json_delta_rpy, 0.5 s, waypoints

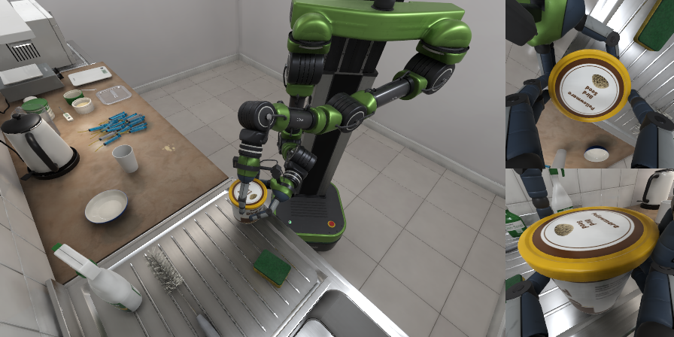R 514 -398 130, 36 -89 -27, -93 -37 0, 90, tips 0 -53 146, 12 55 147, -12 55 147. L 513 -400 189, -1 0 -100, 98 -21 0, 111, tips 0 64 147, 12 -64 147, -12 -64 147. Camera 941 -386 765, -67 0 -74, -4 100 3

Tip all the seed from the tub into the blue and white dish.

{"right": {"position": {"x": 0.0, "y": 0.0, "z": 0.2}, "grip": 0.60, "thumb": {"thumb_x": 0.0, "thumb_y": 30.0, "thumb_z": -2.7}, "index": {"index_x": 0.0, "index_y": -27.3, "index_z": -1.1}, "middle": {"middle_x": 0.0, "middle_y": -27.3, "middle_z": -1.1}}, "left": {"position": {"x": 0.3, "y": 0.0, "z": 14.6}, "rotation": {"roll": -0.1, "pitch": -0.1, "yaw": -0.5}, "grip": 0.75, "thumb": {"thumb_x": 0.0, "thumb_y": -32.4, "thumb_z": 1.7}, "index": {"index_x": 0.0, "index_y": 28.2, "index_z": 2.2}, "middle": {"middle_x": 0.0, "middle_y": 28.2, "middle_z": 2.2}}}
